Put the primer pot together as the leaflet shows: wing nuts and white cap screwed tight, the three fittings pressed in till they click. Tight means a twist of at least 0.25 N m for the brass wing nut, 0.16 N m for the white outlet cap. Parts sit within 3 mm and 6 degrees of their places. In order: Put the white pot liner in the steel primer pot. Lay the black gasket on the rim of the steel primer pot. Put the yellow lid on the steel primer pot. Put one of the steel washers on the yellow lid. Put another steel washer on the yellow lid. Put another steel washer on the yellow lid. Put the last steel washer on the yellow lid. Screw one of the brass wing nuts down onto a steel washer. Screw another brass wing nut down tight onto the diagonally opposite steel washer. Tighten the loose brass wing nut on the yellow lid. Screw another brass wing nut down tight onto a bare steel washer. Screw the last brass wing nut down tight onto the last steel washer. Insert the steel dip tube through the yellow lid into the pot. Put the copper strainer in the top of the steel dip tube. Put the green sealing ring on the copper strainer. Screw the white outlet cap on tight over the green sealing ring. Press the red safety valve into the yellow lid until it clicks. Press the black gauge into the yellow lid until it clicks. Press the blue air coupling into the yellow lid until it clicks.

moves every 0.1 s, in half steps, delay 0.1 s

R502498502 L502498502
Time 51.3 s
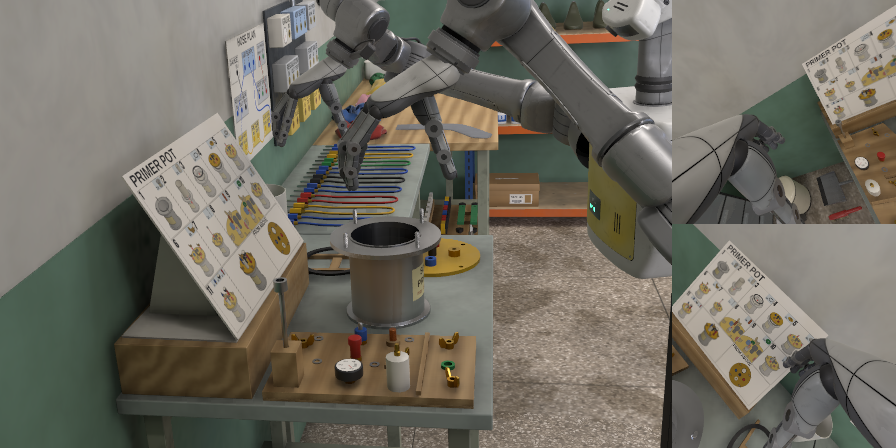C520 R484598642500600500400500491104t509490633i525612635m507613635r489613631e538582719 L516578505500600500600500509104t509510633i525388635m506387635r489387631e595584465

B499503494
B496509480
R504498500 B492518463
B489525449
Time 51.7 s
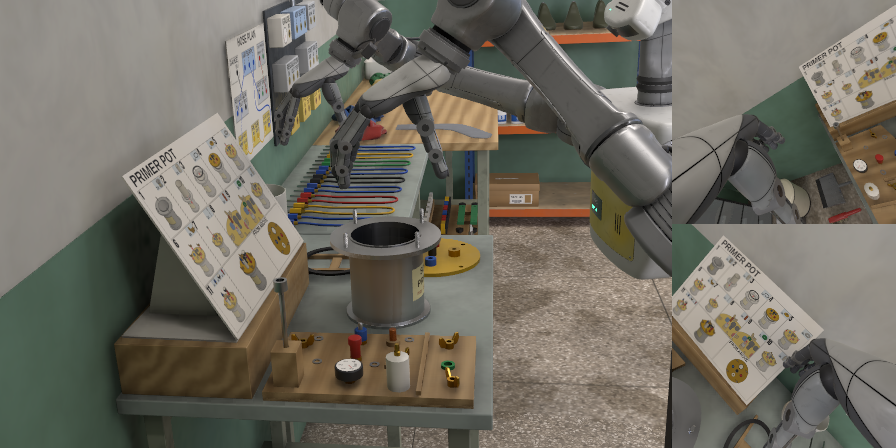C520 R486598647500600500400500495104t509490633i525612635m507613635r489613631e542582720 L513578508500600500600500505104t509510633i525388635m506387635r489387631e592584465

B487529442
B487529441
B489525449
B493518463
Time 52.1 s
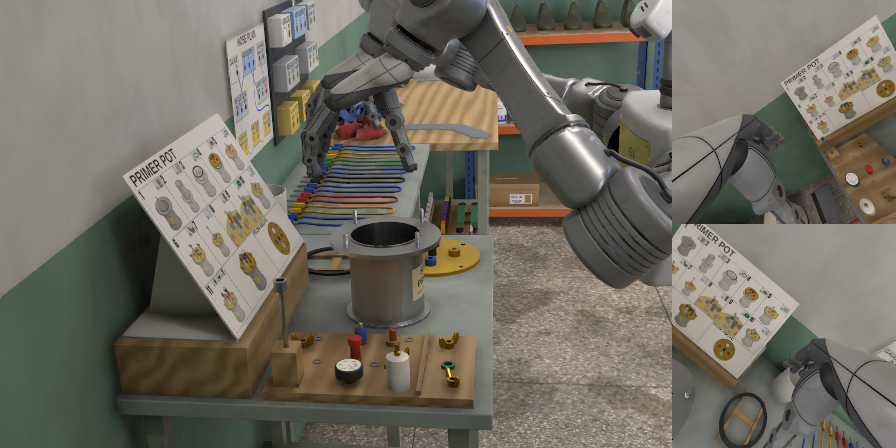C520 R501597660500600500401500512104t509490633i525612635m507613635r489613631e566582725 L504578520500600500599500488104t509510633i525388635m506387635r489387631e574584464

B496509481
L502498504
hold
hold
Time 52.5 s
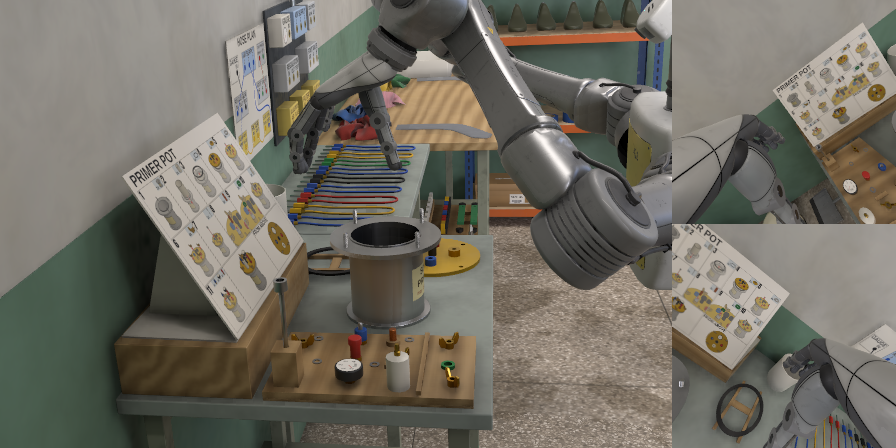C520 R504598665500600500401500517104t509490633i525612635m507613635r489613631e577582725 L501578524500600500599500483104t509510633i525388635m506387635r489387631e566584465

hold
hold
hold
hold
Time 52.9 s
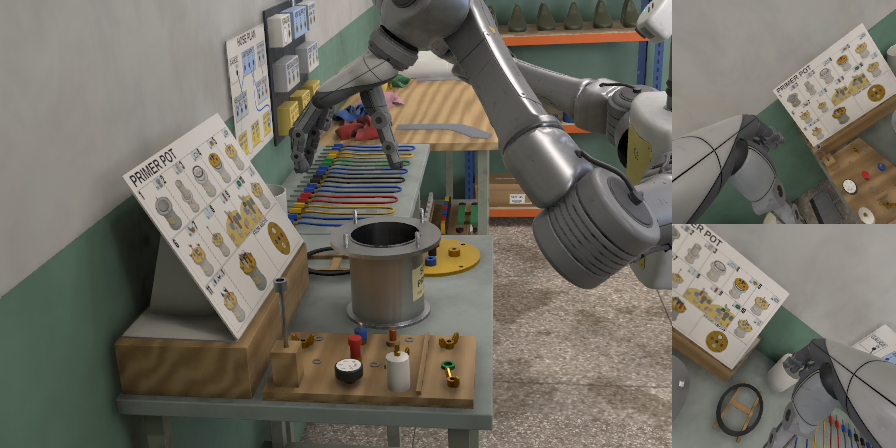C520 R505598664500600500401500517104t509490633i525612635m507613635r489613631e577582725 L501578524500600500599500483104t509510633i525388635m506387635r489387631e567584465

R500488504t500501500i500499500m500499500r500499500
R496480506t501504501i500496501m500495500r500496500
R490478507t501507501i500493501m500492500r500492500
R483482511t501509500i500491500m500490500r500490500
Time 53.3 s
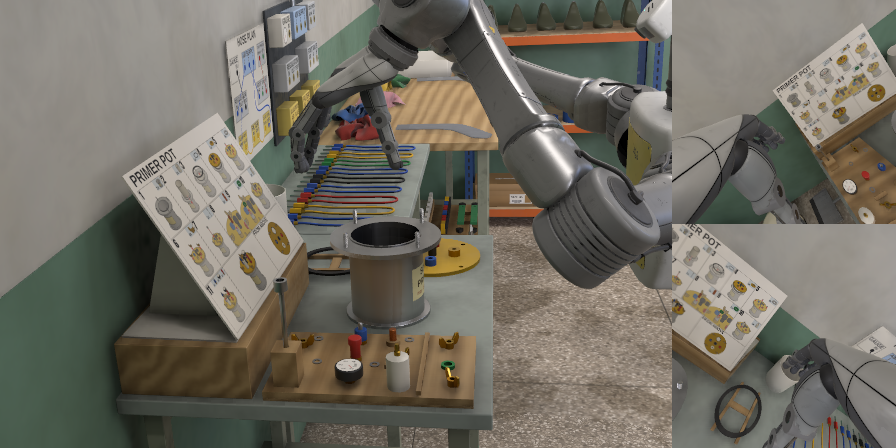C520 R504595665500600500401500517101t509493634i525610636m506610635r489610631e576581725 L501578524500600500599500483104t509510633i525388635m506387635r489387631e567584465

R475488515t502510500i500489500m500490500r500489500
R471494518t502510500i500491499m500489500r500489500
R469498520t502510500i500491500m500489500r500489500
R469500520t502510500i500490500m500489500r500489500
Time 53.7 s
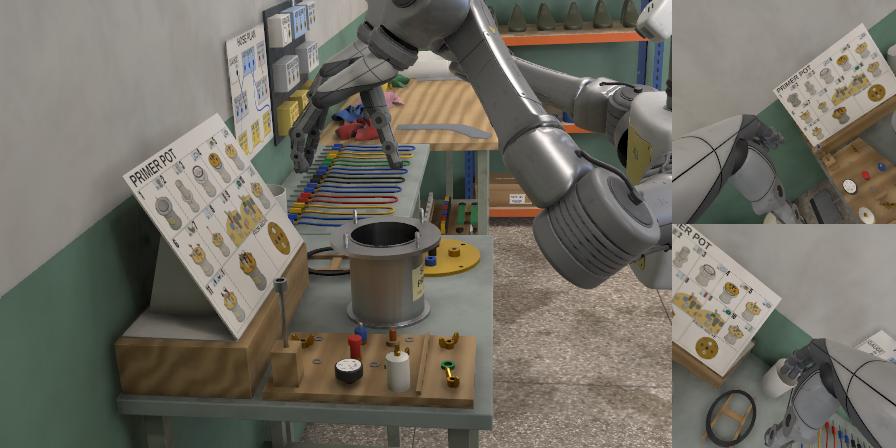C520 R498593668501600500401501517075t511505634i525596635m506596635r489596631e575580723 L501578524500600500599500483104t509510633i525388635m506387635r489387631e567584465

R469504520t502511500i500489500m500489500r500490500
R469508518t502510500i500489500m500489500r500489500
R469512518t502510500i500489500m500489500r500489500
R469514518t501509500i500489500m500489500r500489500
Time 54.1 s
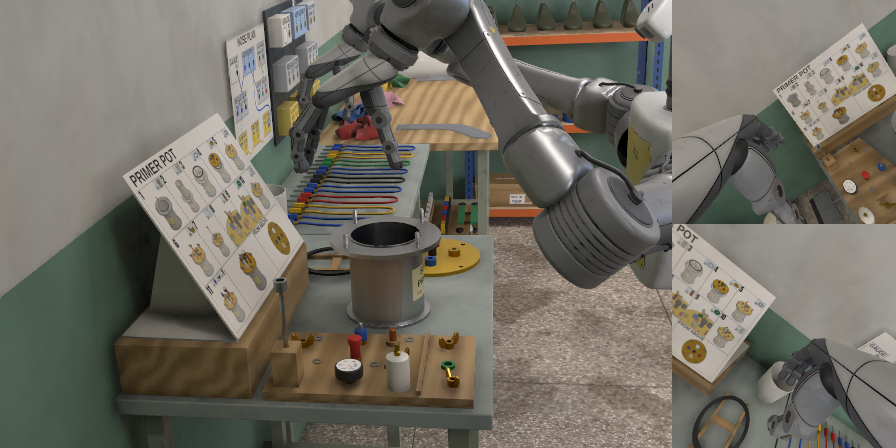C520 R490595672501600500401501517049t513518634i525583636m506582635r489583631e573580722 L501578524500600500599500483104t509510633i525388635m506387635r489387631e567584465

R471518518t501509500i500489500m500489500r500489500
R473520519t501509500i500489500m500489500r500489500
R475520519500498502500t502510500i500492500m500495500r500495500
R475522517t502510500i500494500m500495500r500495500
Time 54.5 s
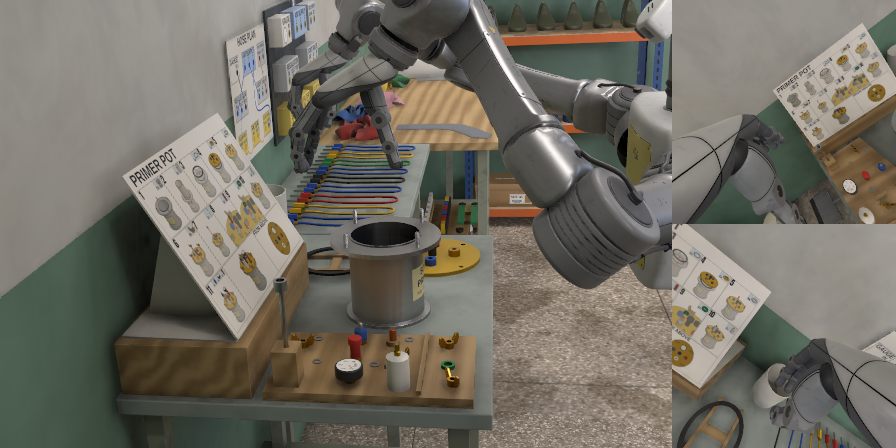C520 R483599676501600500401501517024t515529634i525569636m506569636r489569631e572582721 L501578524500600500599500483104t509510633i525388635m506387635r489387631e567584465

R475524517t500501499i500497499m500498499r500496500
R475524515t501511496i499491497m500493498
R475524515t500500501i500498500m500498500
R475524515m500499501
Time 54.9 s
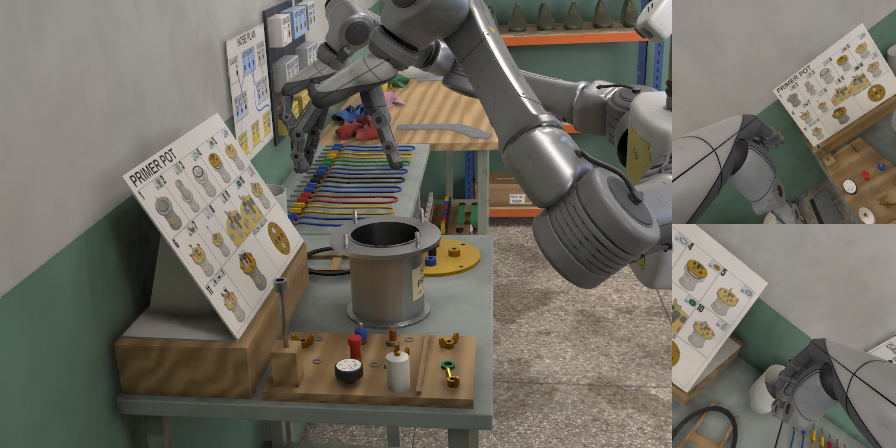C520 R477604679500600500401500516008t517538632i524561634m506563634r489565631e570585720 L501578524500600500599500483104t509510633i525388635m506387635r489387631e567584465

R475524517t499498502
R475522517t500507498i500496499m500498499
R475522517t500502500i500501500m500499500
R475522515i500501500m500501500
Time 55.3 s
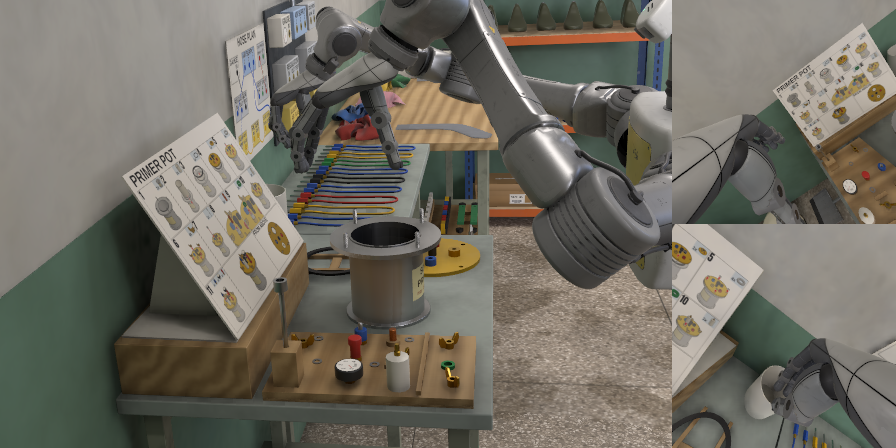C520 R471610682501600500401501516006t517539634i525561635m506563635r489564631e568588718 L501578524500600500599500483104t509510633i525388635m506387635r489387631e567584465

R475522515m500501501
R475522515m500501500
R475524515
R475524515
